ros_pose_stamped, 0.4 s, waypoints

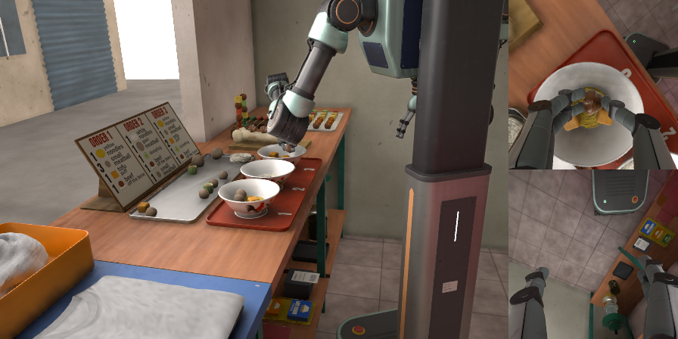R 388 -223 918, 0 0 -100, 0 100 0, 126, tips 0 -75 146, 12 74 147, -12 74 147. L 379 296 923, 5 -16 -99, -95 -31 0, 21, tips 0 19 145, 12 -19 146, -12 -19 146. Base. Camera -1089 731 1380, 92 -19 -33, -22 -97 -5
right_pose: {position: {x: 0.3883, y: -0.2227, z: 0.9177}, orientation: {x: 0.000, y: -1.000, z: 0.000, w: 0.001}}
right_gripper: {position: 0.1261}
right_thumb: {thumb_x: 0.0000, thumb_y: -0.0749, thumb_z: 0.1456}
right_index: {index_x: 0.0115, index_y: 0.0736, index_z: 0.1467}
right_middle: {middle_x: -0.0115, middle_y: 0.0736, middle_z: 0.1467}
left_pose: {position: {x: 0.3793, y: 0.2965, z: 0.9233}, orientation: {x: 0.805, y: -0.587, z: 0.069, w: 0.051}}
left_gripper: {position: 0.0211}
left_thumb: {thumb_x: 0.0000, thumb_y: 0.0194, thumb_z: 0.1452}
left_index: {index_x: 0.0115, index_y: -0.0188, index_z: 0.1463}
left_middle: {middle_x: -0.0115, middle_y: -0.0189, middle_z: 0.1459}
base: {forward: 0.0000, left: 0.0000, turn_left: 0.000}

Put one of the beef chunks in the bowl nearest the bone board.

right_pose: {position: {x: 0.3887, y: -0.2228, z: 0.9174}, orientation: {x: 0.000, y: -1.000, z: 0.000, w: 0.001}}
left_pose: {position: {x: 0.3712, y: 0.2968, z: 0.8966}, orientation: {x: 0.805, y: -0.587, z: 0.069, w: 0.052}}
left_gripper: {position: 0.0234}
left_thumb: {thumb_x: 0.0000, thumb_y: 0.0211, thumb_z: 0.1453}
left_index: {index_x: 0.0115, index_y: -0.0205, index_z: 0.1465}
left_middle: {middle_x: -0.0115, middle_y: -0.0205, middle_z: 0.1461}
base: {forward: 0.0001, left: -0.0001, turn_left: 0.000}
